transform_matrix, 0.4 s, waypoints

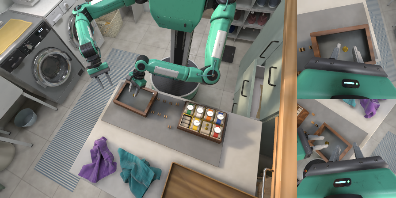R 666 -233 197, 43 45 -78, 72 -69 0, 43. L 619 -101 110, 50 -22 -84, -40 -92 0, 40. Camera 945 240 884, -36 -27 -89, -39 91 -12
right matrix: 0.544 0.719 0.433 0.666 0.563 -0.695 0.448 -0.233 0.623 0.000 -0.782 0.197; gripper: 0.043
left matrix: 0.767 -0.400 0.501 0.619 -0.335 -0.916 -0.219 -0.101 0.547 0.000 -0.837 0.110; gripper: 0.040

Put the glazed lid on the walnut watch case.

right matrix: 0.544 0.719 0.433 0.666 0.563 -0.695 0.447 -0.233 0.622 0.000 -0.783 0.197
left matrix: 0.763 -0.400 0.508 0.619 -0.336 -0.916 -0.218 -0.099 0.552 -0.004 -0.834 0.076
